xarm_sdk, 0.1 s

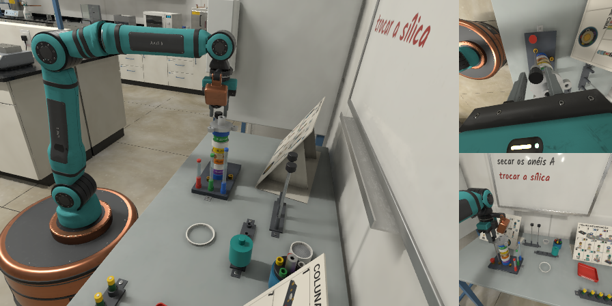R 679 42 248, 0 0 -100, 100 9 0, 37. Camera 855 -831 588, -12 87 -49, 98 18 7
arm.set_servo_cartesian([678.9, 42.2, 247.6, 179.8, -0.1, 95.0])
arm.set_gripper_position(283)

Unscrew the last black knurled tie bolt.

arm.set_servo_cartesian([679.2, 42.3, 247.8, 179.9, 0.0, 63.1])
